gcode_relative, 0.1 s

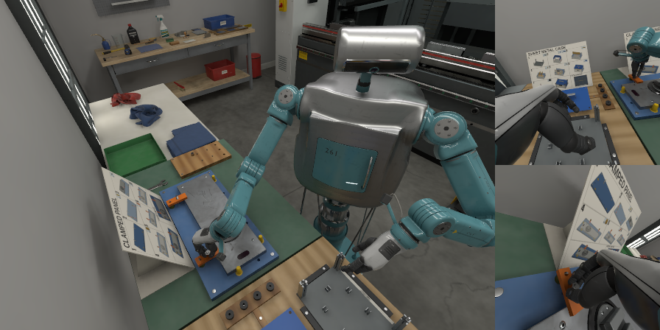R 565 -310 48, 1 1 -100, 16 -99 -1, 8, tips 17 35 123, 24 55 126, 7 61 126. L 442 114 172, -10 -49 -87, -98 19 1, 37, tips 15 -11 124, 15 -82 126, 6 -44 74. Base. Camera 868 83 828, -64 -42 -65, -50 86 -7

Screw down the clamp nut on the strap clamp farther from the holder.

T1 G91 G1 X-0.3 Y0.4 Z0.7 A-0.1 B0.1 C-6.4 S0.0
T1 M100 (thumb) 0.1 -3.4 1.3
T1 M100 (index) 1.1 3.5 1.0
T1 M100 (middle) -0.2 5.7 2.6
T2 G91 G1 X0.0 Y0.0 Z0.0 A0.0 B0.0 C0.0 S37.3
